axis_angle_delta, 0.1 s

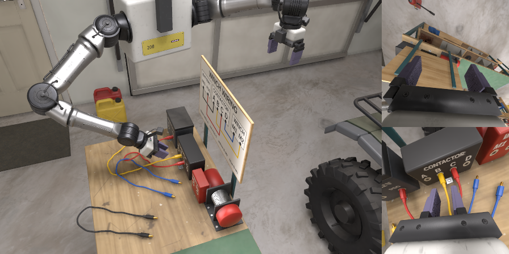R 432 -190 98, 31 70 -64, 91 -41 0, 26. L 578 225 507, 3 -2 -100, 100 5 3, 94. Base. Camera 1232 -548 1026, -63 39 -67, 51 86 1

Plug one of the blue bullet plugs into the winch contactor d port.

right position: 4.8 -1.9 -0.3; rotation: 0.00 0.00 -1.00 7.0
left position: 0.0 0.0 0.0
base: 0.0 0.0 0.0
